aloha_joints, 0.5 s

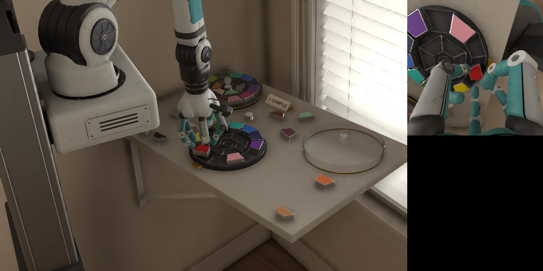R joints -35 48 128 2 4 -118, 349 207 57, 0 0 -100, -88 48 0, 41, tips 0 -29 147, 26 -9 108, 16 23 146, -17 23 147, -25 -9 108. Torso joints 874. Base. Camera -103 -1139 956, 27 80 -53, 93 -37 -8
[-0.617, 0.831, 2.242, 0.027, 0.069, -2.051, 0.26, 0.000, -0.029, 0.147, 0.026, -0.009, 0.108, 0.016, 0.023, 0.146, -0.017, 0.023, 0.147, -0.025, -0.009, 0.108, 0.874, 0.000, 0.000, 0.000]

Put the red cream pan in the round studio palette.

[-0.617, 0.898, 2.209, 0.024, 0.036, -2.083, 0.26, 0.000, -0.028, 0.147, 0.026, -0.009, 0.109, 0.016, 0.023, 0.146, -0.017, 0.023, 0.147, -0.026, -0.008, 0.109, 0.874, 0.000, 0.000, 0.000]
